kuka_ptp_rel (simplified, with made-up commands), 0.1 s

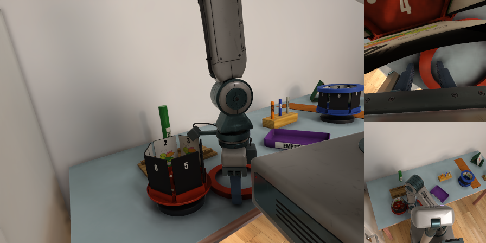R joints -47 38 -3 145 -36 -3 18, 268 196 15, 0 -1 -100, 88 -47 1, 42. Torso joints 522. Camera -104 379 311, 94 -20 -27, -24 -96 -12

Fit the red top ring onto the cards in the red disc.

; hold
